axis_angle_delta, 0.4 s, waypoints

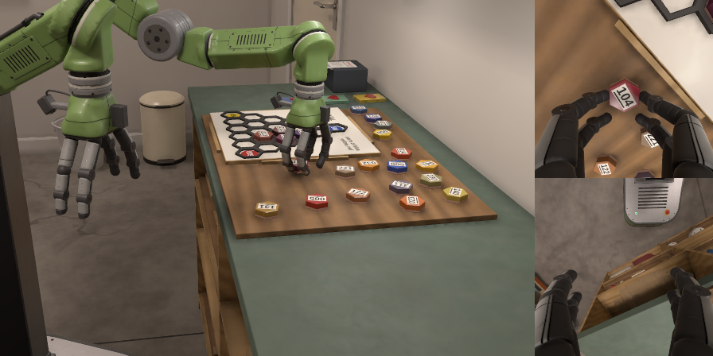R 392 -238 147, 0 0 -100, 0 100 0, 126, tips 18 -74 147, 18 74 147, -18 74 147, -18 -74 147. L 598 219 38, 0 0 -100, 33 94 0, 39, tips 18 28 146, 18 -27 147, -18 -26 146, -18 26 146. Base. Camera 902 -1003 554, -28 87 -40, 95 31 2

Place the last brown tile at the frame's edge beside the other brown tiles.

right rotation: -0.51 -0.86 0.04 0.1
left position: -2.7 1.8 3.2; rotation: 0.00 0.00 -1.00 17.5; gripper: 2.4; thumb: 0.0 -0.4 -0.1; index: 0.0 0.6 -0.1; middle: 0.0 0.3 0.0; ring: 0.0 -0.2 -0.1
base: 0.0 0.0 0.0
